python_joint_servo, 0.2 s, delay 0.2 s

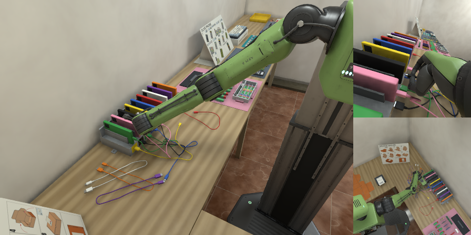R joints 17 42 42 -100 153, 258 -649 84, -13 -38 -91, -98 -9 18, 0, tips 16 36 107, 19 54 109, 7 46 62, -10 43 55. Torso joints 841. Base. Camera 804 -42 789, -60 -49 -63, -62 79 -2
arm.servo_j([0.296, 0.736, 0.741, -1.750, 2.662])
arm.gripper.move(0.000)
arm.move_thumb(0.016, 0.036, 0.107)
arm.move_index(0.019, 0.054, 0.109)
arm.move_middle(0.007, 0.046, 0.062)
arm.move_ring(-0.010, 0.043, 0.055)
torso.move(0.841)
base.move(0.000, 0.000, 0.000)

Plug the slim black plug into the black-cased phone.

arm.servo_j([0.301, 0.737, 0.725, -1.737, 2.659])
arm.move_thumb(0.019, 0.046, 0.101)
arm.move_index(0.021, 0.044, 0.102)
